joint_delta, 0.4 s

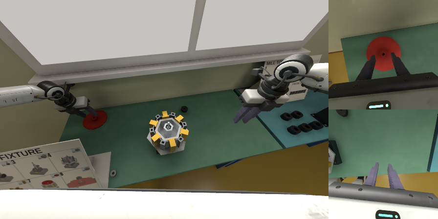R joints 98 68 -105 109 -90 82 -140, 422 -345 177, 0 0 -100, 0 -100 0, 31. L joints 94 64 -124 86 -97 48 -141, 518 454 67, 25 6 -97, 21 -98 0, 54. Torso joints 400. Base. Head 1 52. Camera 145 1 602, 62 1 -79, 2 -100 0

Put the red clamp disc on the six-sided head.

L434453505429515446490500 B500500500
